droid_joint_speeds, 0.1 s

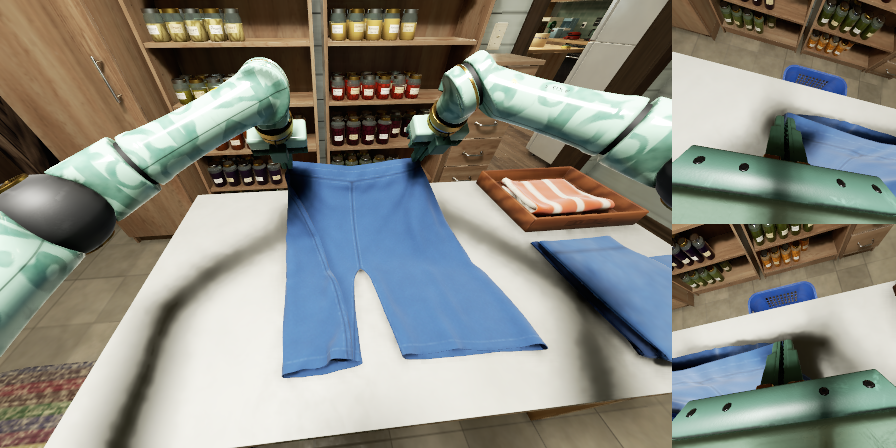R joints 114 41 -93 79 -128 83 17, 712 -267 176, 54 0 -84, 0 -100 0, 3. L joints 102 12 -71 69 88 -105 -93, 708 60 177, 54 -1 -84, 0 -100 1, 3. Torso joints 218. Base. Head -6 43. Camera 203 -8 436, 73 -7 -68, -10 -100 0

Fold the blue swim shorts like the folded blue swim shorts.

[-0.06, 0.02, 0.00, 0.04, -0.03, -0.05, 0.05, 0.99, -0.05, 0.01, -0.02, 0.04, -0.05, 0.04, 0.01, 1.00, 0.000, 0.000, 0.000, 0.00, 0.00, 0.00]
